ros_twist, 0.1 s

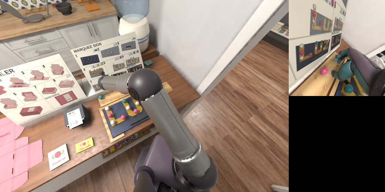R 387 509 77, 22 -4 -98, 93 -31 22, 32, tips 15 24 124, 24 70 125, 6 71 126, -10 41 65, -22 39 59. Base. Camera 2 187 718, 46 22 -86, 44 -90 0

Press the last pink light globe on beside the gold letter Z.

twist: {linear: {x: -0.002, y: 0.017, z: -0.001}, angular: {x: 0.00, y: -0.01, z: -0.03}}
gripper: {position: 0.032}
thumb: {thumb_x: 0.000, thumb_y: 0.000, thumb_z: 0.000}
index: {index_x: 0.000, index_y: 0.000, index_z: 0.000}
middle: {middle_x: 0.000, middle_y: 0.000, middle_z: 0.000}
ring: {ring_x: 0.000, ring_y: 0.000, ring_z: 0.000}
little: {little_x: 0.000, little_y: 0.000, little_z: 0.000}
cmd_vel: {linear: {x: 0.000, y: 0.000}, angular: {z: 0.00}}
